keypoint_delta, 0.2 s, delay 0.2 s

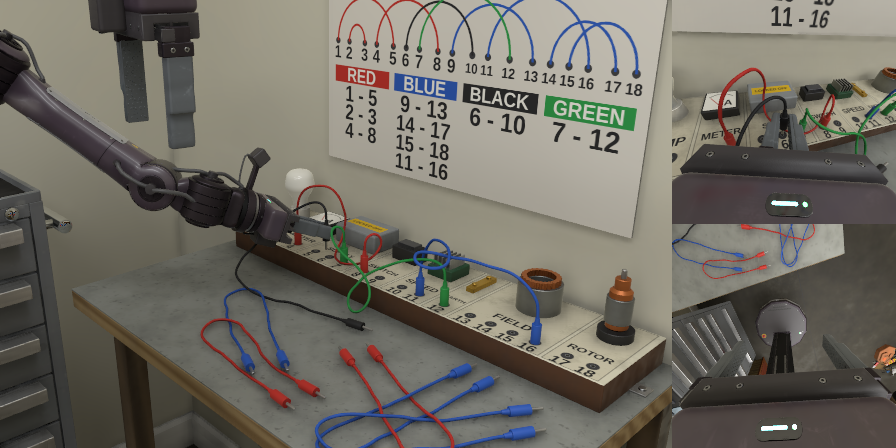R -157 133 634, 0 100 0, 52 0 -85, 110. L -22 421 1134, 84 37 39, 42 0 -91, 12. Base. Camera 512, 0 34 94, 100 0 0

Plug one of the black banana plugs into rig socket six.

R500500500500500500500500500 L501504500495499511505499491 B500500500
